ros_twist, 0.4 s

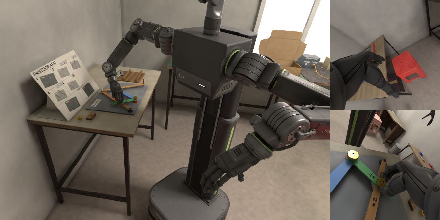R 194 -500 44, 0 0 -100, 13 99 0, 16, tips 8 25 104, 20 55 105, 5 52 104, -9 34 53, -17 33 47. L 398 371 278, 0 0 -100, -87 50 0, 81, tips 13 10 103, 18 -89 104, 3 -90 105, -11 -90 102, -24 -88 86. Base. Camera 765 539 699, -58 -63 -52, -76 65 6

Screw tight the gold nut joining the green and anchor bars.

right_twist: {linear: {x: 0.000, y: 0.001, z: 0.000}, angular: {x: 0.00, y: -0.01, z: -0.48}}
right_gripper: {position: 0.000}
right_thumb: {thumb_x: 0.007, thumb_y: 0.004, thumb_z: -0.002}
right_index: {index_x: 0.000, index_y: 0.000, index_z: 0.000}
right_middle: {middle_x: 0.000, middle_y: -0.005, middle_z: 0.001}
right_ring: {ring_x: 0.001, ring_y: -0.001, ring_z: -0.007}
right_little: {little_x: -0.002, little_y: 0.000, little_z: -0.005}
left_twist: {linear: {x: -0.001, y: 0.000, z: 0.000}, angular: {x: 0.00, y: 0.00, z: 0.00}}
left_gripper: {position: 0.081}
left_thumb: {thumb_x: 0.000, thumb_y: 0.000, thumb_z: 0.000}
left_index: {index_x: 0.000, index_y: 0.000, index_z: 0.000}
left_middle: {middle_x: 0.000, middle_y: 0.000, middle_z: 0.000}
left_ring: {ring_x: 0.000, ring_y: 0.000, ring_z: 0.000}
left_little: {little_x: 0.000, little_y: 0.000, little_z: 0.000}
cmd_vel: {linear: {x: 0.000, y: 0.000}, angular: {z: 0.000}}
